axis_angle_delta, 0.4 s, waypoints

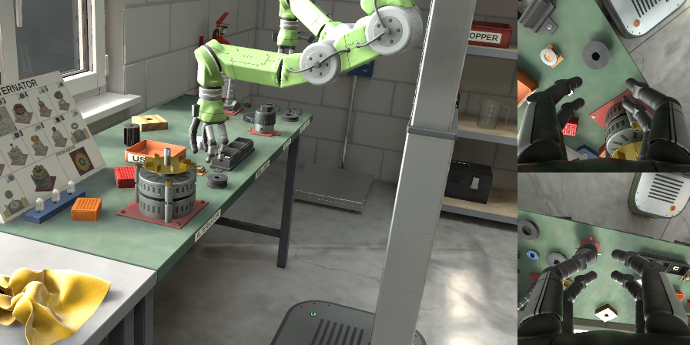R 398 -413 241, 0 0 -100, -24 97 0, 23, tips 18 -19 146, 18 20 147, -18 19 146, -18 -19 147. L 439 139 109, 0 1 -100, -77 64 1, 62, tips 18 39 147, 18 -39 147, -18 -38 146, -18 39 146. Base. Camera -118 1477 614, 27 -89 -36, -94 -32 8

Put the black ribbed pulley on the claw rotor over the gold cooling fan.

right position: 0.0 0.0 0.0; rotation: 0.68 0.73 -0.05 0.1; gripper: 2.3; thumb: 0.0 0.0 0.0; index: 0.0 0.0 0.0; middle: 0.0 -0.1 0.0; ring: 0.0 0.0 0.0
left position: -1.5 -4.4 -5.8; rotation: -0.88 -0.48 0.00 0.4; gripper: 6.3; thumb: 0.0 0.1 0.0; index: 0.0 0.0 0.0; middle: 0.0 -0.1 0.0; ring: 0.0 0.0 0.0
base: 0.0 0.0 0.0
